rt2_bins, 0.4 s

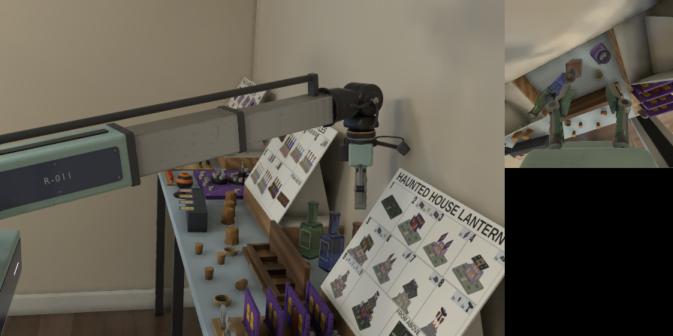R 869 286 1022, 8 -4 -100, -39 -92 1, 58. Base. Camera 315 -989 1429, 22 94 -25, 98 -21 5

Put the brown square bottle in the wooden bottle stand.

0 136 145 108 128 127 125 101 128 128 128
